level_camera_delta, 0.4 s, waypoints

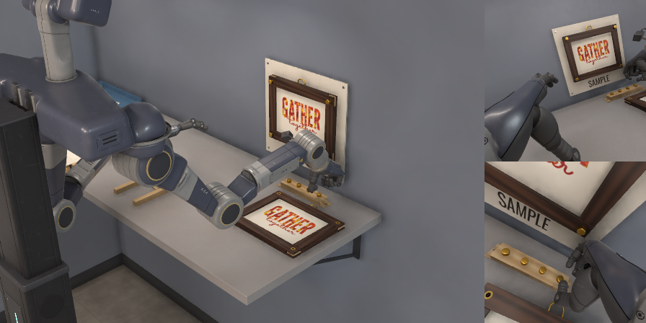R 197 1000 1748, -14 98 15, 73 -1 68, 14, tips 17 27 106, 17 68 107, 6 44 74, -10 40 66, -22 39 60. L -176 931 1869, 71 70 0, -59 59 -54, 96, tips 15 36 106, 21 -129 107, 4 -130 108, -12 -131 104, -31 -125 83. Base. Camera 1964, -1 46 89, 100 3 0

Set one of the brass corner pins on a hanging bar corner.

R500528500500500501499t500500500i500500500m500500500r500500499l500500500 L500500500t500501499i500500500m500500500l500501501 B500500500
